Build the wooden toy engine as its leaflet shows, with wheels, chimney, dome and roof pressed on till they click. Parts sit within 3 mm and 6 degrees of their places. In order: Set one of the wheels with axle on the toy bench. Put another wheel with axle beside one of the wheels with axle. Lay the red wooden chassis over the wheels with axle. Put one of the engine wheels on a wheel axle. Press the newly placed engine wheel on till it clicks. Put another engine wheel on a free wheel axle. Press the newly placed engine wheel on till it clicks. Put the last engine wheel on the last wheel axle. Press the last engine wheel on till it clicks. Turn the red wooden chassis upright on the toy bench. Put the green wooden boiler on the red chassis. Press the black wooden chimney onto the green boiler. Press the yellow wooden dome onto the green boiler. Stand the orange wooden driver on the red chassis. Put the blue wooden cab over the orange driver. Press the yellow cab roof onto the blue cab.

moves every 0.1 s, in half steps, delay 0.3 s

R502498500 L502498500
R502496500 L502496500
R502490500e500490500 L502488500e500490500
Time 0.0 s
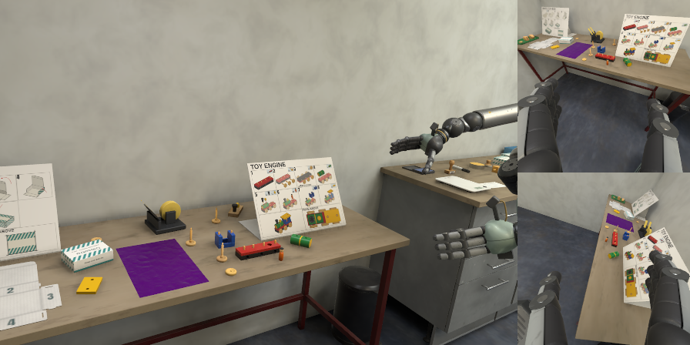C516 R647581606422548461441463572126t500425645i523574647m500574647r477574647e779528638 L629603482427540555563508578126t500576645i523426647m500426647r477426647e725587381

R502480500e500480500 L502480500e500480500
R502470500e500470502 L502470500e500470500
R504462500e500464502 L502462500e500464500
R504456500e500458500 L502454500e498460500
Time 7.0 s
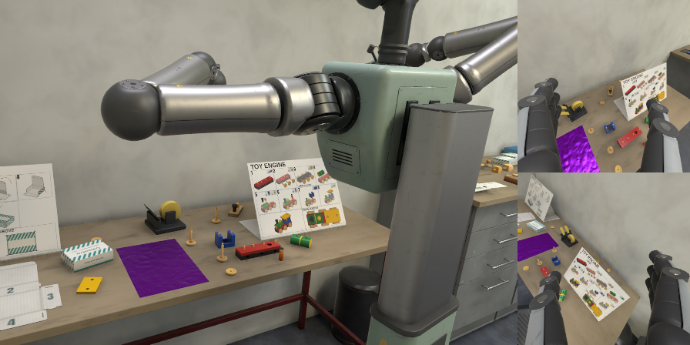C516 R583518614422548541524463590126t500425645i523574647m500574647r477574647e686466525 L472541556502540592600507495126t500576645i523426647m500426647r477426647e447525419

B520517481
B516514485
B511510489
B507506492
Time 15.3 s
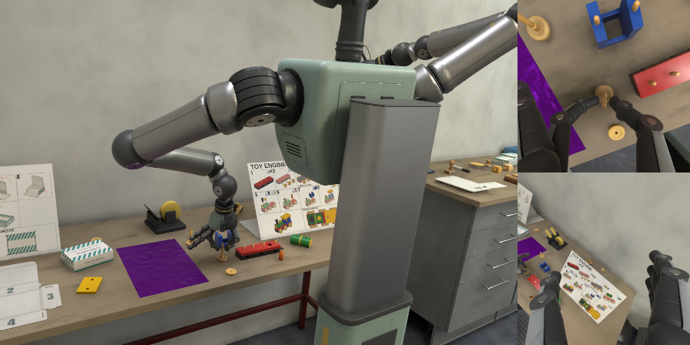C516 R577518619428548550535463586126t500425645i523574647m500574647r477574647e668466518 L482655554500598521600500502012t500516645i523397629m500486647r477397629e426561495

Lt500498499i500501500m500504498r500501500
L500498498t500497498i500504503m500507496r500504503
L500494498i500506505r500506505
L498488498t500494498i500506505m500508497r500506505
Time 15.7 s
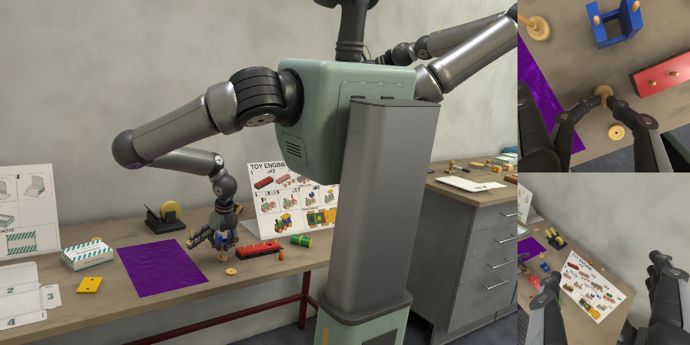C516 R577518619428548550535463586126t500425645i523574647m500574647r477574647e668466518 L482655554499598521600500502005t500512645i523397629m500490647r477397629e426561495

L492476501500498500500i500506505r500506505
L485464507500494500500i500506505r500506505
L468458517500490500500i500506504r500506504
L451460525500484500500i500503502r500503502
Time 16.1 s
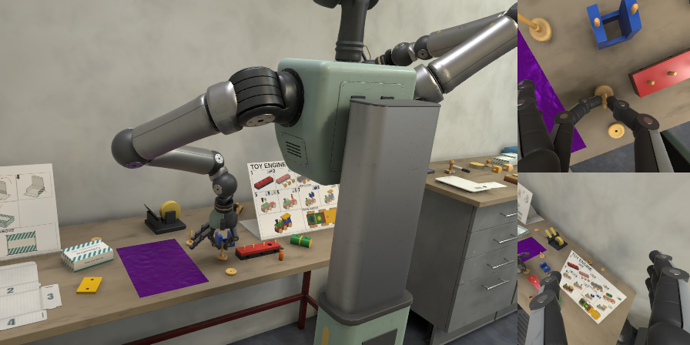C516 R577518619428548550535463586126t500425645i523574647m500574647r477574647e668466519 L482653554500598521600500502004t500512645i523404634m500491646r477404634e426561495

L438474534500480500500
L432490539500478500500i500502501r500502501
L436508534500480500500
L447518527500482500500
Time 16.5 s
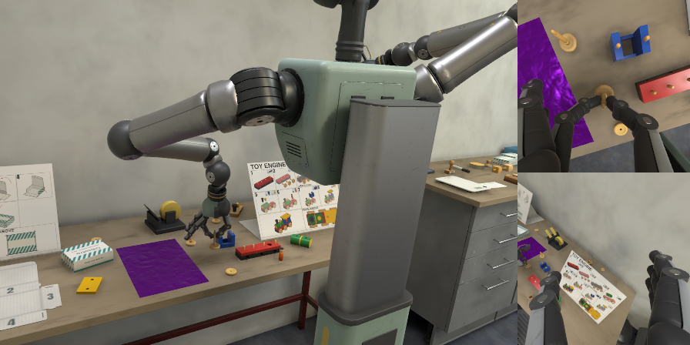C516 R577518619428548550535463586126t500425645i523574647m500574647r477574647e668466519 L473645559498598521599500512004t500512645i523409639m500490647r477409639e423556495

L464522517500488500500i500502501r500502501
L481522508502494500500
L494516503
L496508500500498502500
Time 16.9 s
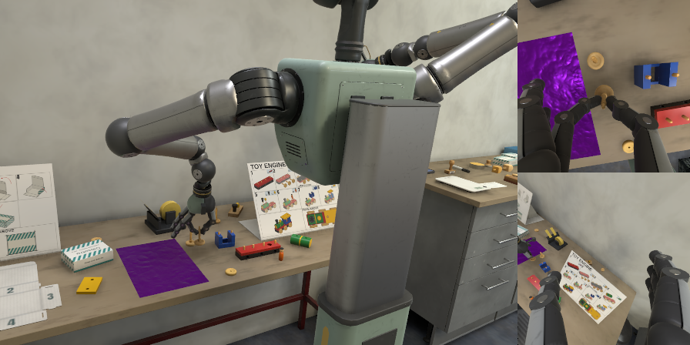C516 R577518619428548550535463586126t500425645i523574647m500574647r477574647e668466518 L460647566495598519597500526004t500512645i523412640m500490647r477412640e423554495

L500504500
hold
hold
L500498498
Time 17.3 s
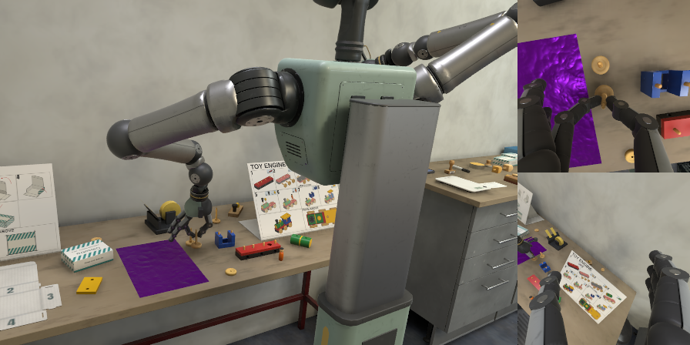C516 R577518619428548550535463586126t500425645i523574647m500574647r477574647e668466518 L459650567494598519596500528004t500512645i523413641m500490647r477413640e423555495

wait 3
L500500498
L502502498
L502506496502500502500
L504508496502500504500
L504508496502500504500
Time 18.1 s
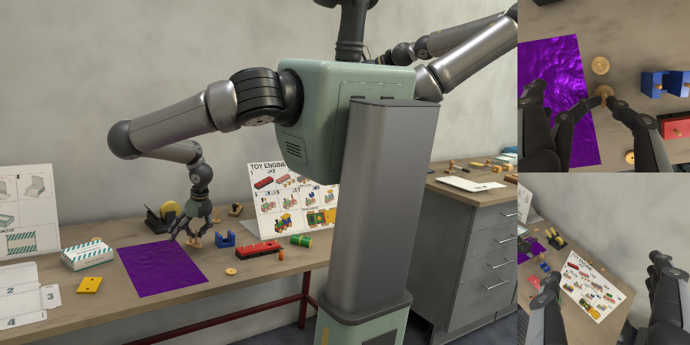C516 R577518619428548550535463586126t500425645i523574647m500574647r477574647e668466518 L459651568494598520596500528004t500512645i523413641m500490647r477413641e423556495

L504508498500500504500
L502508498500500504500
L500508498
L500506496
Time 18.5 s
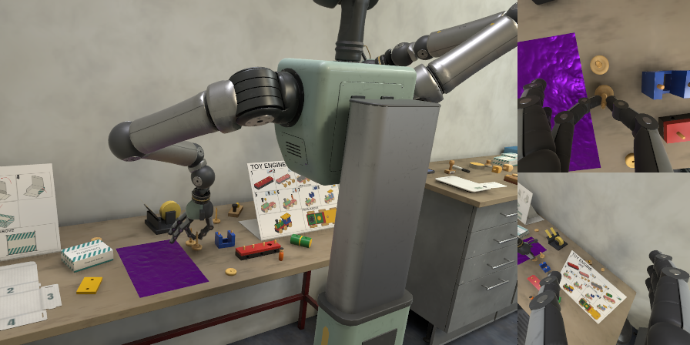C516 R577518619428548550535463586126t500425645i523574647m500574647r477574647e668466518 L459652567492598520596502528004t500512645i523413641m500490647r477413641e424557496

L500504498
L500502498
L500502498
L500502498
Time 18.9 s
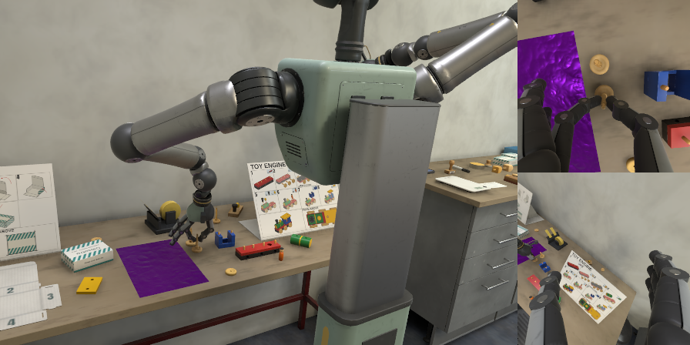C516 R577518619428548550535463586126t500425645i523574647m500574647r477574647e668466518 L460654567490597520596504528004t500512645i523413641m500490647r477413641e425558497

L500504498
L500498498
hold
hold
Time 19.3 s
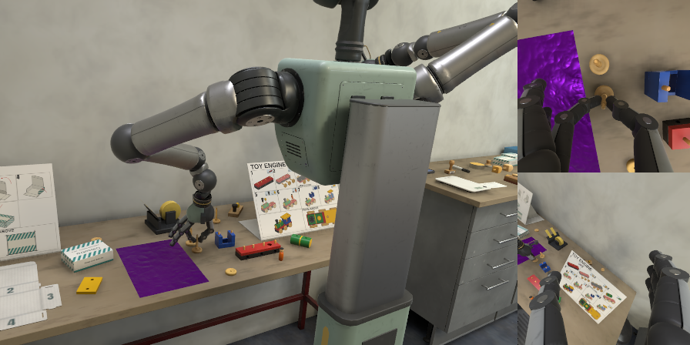C516 R577518619428548550535463586126t500425645i523574647m500574647r477574647e668466518 L460655567490597520596504528003t500512645i523413641m500490647r477413641e425558497

hold
hold
hold
Lt500498499m500504499
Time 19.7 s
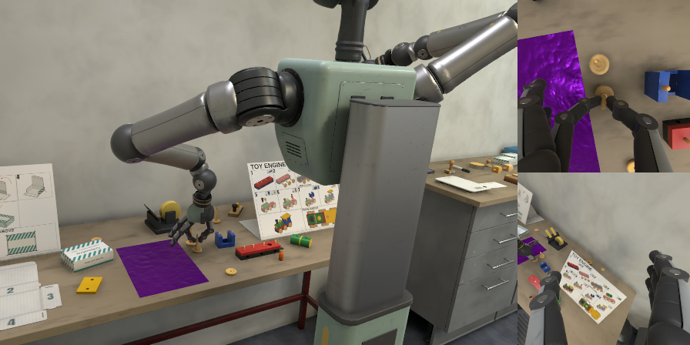C516 R577519619428548550535463586126t500425645i523574647m500574647r477574647e668466518 L460655567490597520596504528003t500512645i523413641m500490647r477413641e425558497

Lt500499500m500501500
Lt500501500m500499500
Lt500501500
Lt500501500m500499500
Lt500502500m500499500
Lt500505500i500499499m500495500r500499499
Lt500508500i500492495m500493500r500492495
Lt500506500i500489492r500489493
Li500489492r500489492
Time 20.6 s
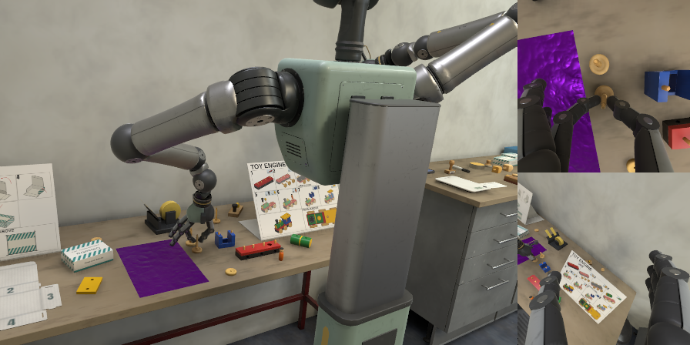C516 R577518619428548550535463586126t500425645i523574647m500574647r477574647e668466518 L460655567490597520596504528008t500514645i523413641m500488647r477413641e425558497

Li500492494r500492494
Li500494496m500499499
hold
Li500499499r500496496
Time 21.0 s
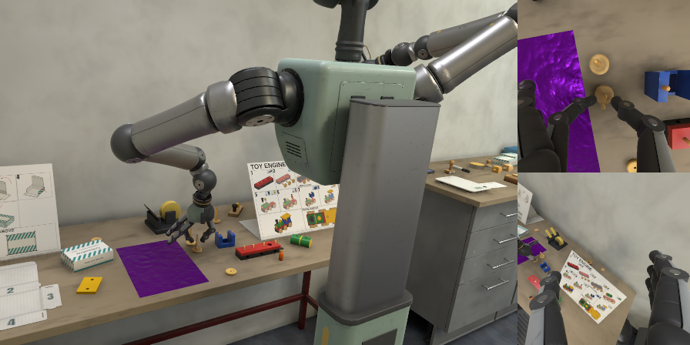C516 R577518619428548550535463586126t500425645i523574647m500574647r477574647e668466518 L460655567490597520596504528021t500520645i523402633m500482647r477402633e425558497

Li500499499
Li500498498
Lr500497498
hold
Lr500497497
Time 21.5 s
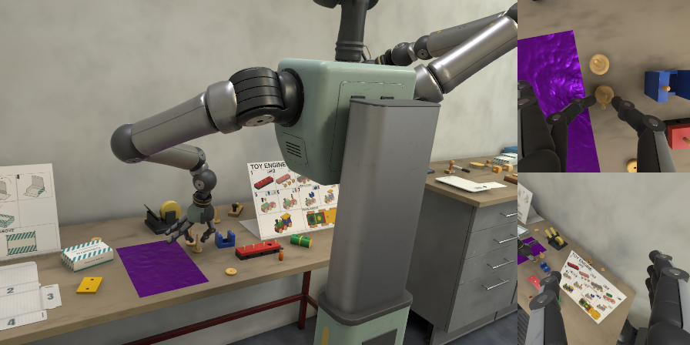C516 R577518619428548550535463586126t500425645i523574647m500574647r477574647e668466518 L460655567490597520596504528022t500520645i523399631m500481646r477400632e425558497

L500496498
L500490498r500499499
L500482498
L500470498
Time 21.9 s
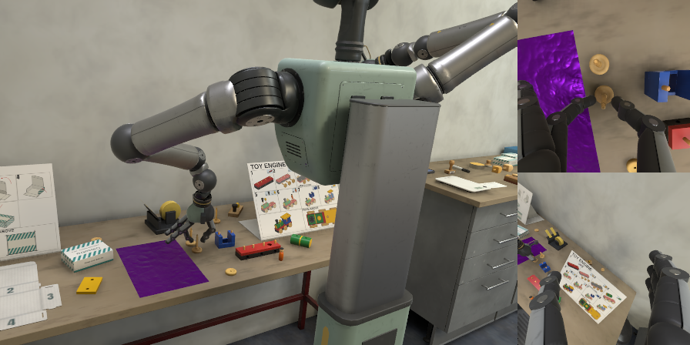C516 R577518619428548550535463586126t500425645i523574647m500574647r477574647e668466518 L460655567490597520596504528022t500520645i523399631m500481646r477398630e425558497

L502456504t500503499m500497500
L504444517502498500500
L507438535502496500500t500503500
L511436553504494500500e509464555
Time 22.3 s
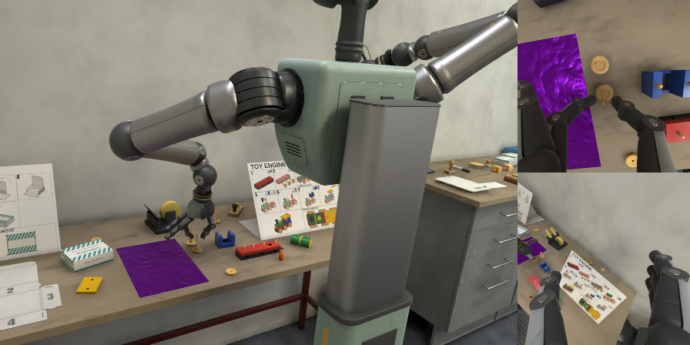C516 R577518619428548550535463586126t500425645i523574647m500574647r477574647e668466518 L460650567490597520596504528022t500521645i523399631m500481646r477397629e424556497

L515440574506492503500e515446576
L517446590508490503500e526446585
L518456600510488503500e538466582
L520464604510488503500
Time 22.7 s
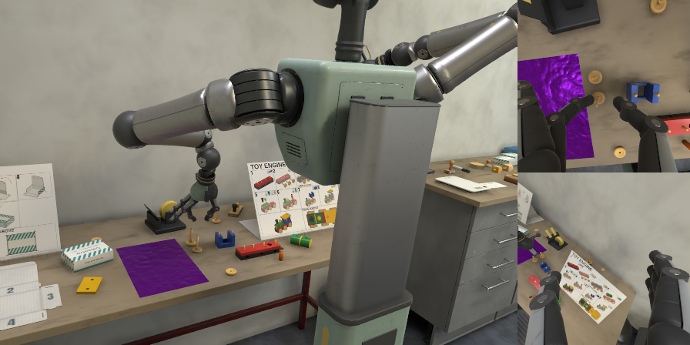C516 R577518619428548550535463586126t500425645i523574647m500574647r477574647e668466518 L461637577489597523595503532027t500523645i523399631m500478646r477397629e424551503

L520474606510488503500
L520486606512488503500
L520500604512488503500
L518516598512488501500
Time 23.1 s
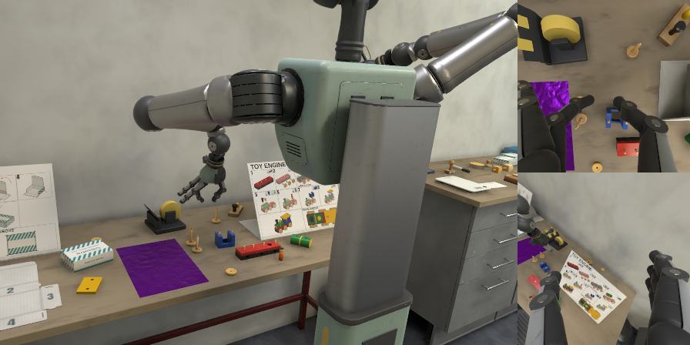C516 R577519620428548550535463586126t500425645i523574647m500574647r477574647e668466518 L465628600484595528592503540028t500524645i523399631m500478646r477397629e432542521

L514532584512490501500
L510546563510492503500
L506546543
L504540522504498500500
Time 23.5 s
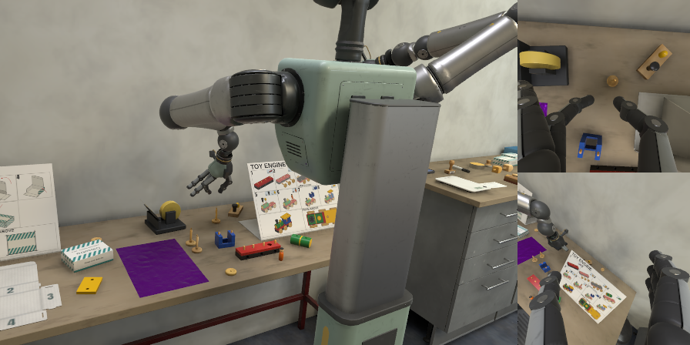C516 R577519620428548550535463586126t500425645i523574647m500574647r477574647e668466518 L469629624480592533587501549028t500524645i523399631m500478646r477397629e446543536

L501530506504498500500
L500518500
L498508498
hold
